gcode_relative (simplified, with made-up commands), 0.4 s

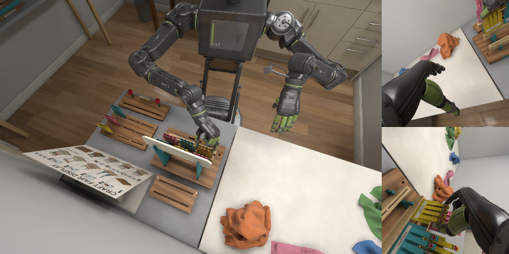R 608 -8 201, 63 -12 -76, 18 98 -1, 33, tips 15 14 124, 15 78 126, 7 45 63, -10 43 56, -22 42 51. L 435 251 235, 0 0 -100, -100 0 0, 96, tips 15 12 123, 21 -106 124, 4 -106 125, -13 -107 122, -28 -104 102. Base. Camera 870 13 876, -45 -13 -88, -21 98 -3

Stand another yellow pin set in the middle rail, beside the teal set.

T1 G91 G1 X0.4 Y-0.6 Z-1.6 A0.0 B0.0 C0.0 S18.3
T1 M100 (thumb) 0.0 -11.1 1.4
T1 M100 (index) -0.7 9.6 1.5
